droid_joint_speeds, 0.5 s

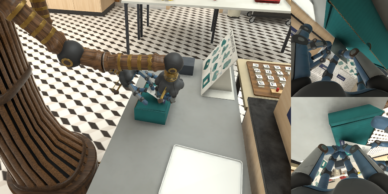R joints -20 32 31 65 10 -97 -116, 753 -86 134, -2 44 -90, -36 84 41, 3, tips 0 -13 178, 12 -1 179, 1 10 178, -12 -1 179. L joints -36 -6 4 96 -29 -34 34, 673 -32 137, 85 -21 -48, -47 12 -88, 0, tips 0 8 177, 115 0 177, 0 -7 179, -115 0 177. Torso joints 564. Base. Camera 663 -1034 841, -1 80 -60, 100 2 0

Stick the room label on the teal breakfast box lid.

[-0.12, -0.08, 0.00, -0.01, 0.04, 0.12, 0.10, 1.00, 0.000, 0.000, 0.000, 0.000, 0.000, 0.000, 0.000, 0.000, 0.000, 0.000, 0.000, 0.000, 0.01, -0.03, -0.02, -0.06, -0.09, 0.07, 0.11, 1.00, 0.000, 0.000, 0.000, 0.000, 0.000, 0.000, 0.000, 0.000, 0.000, 0.000, 0.000, 0.000, -0.001, 0.000, 0.000, 0.000]
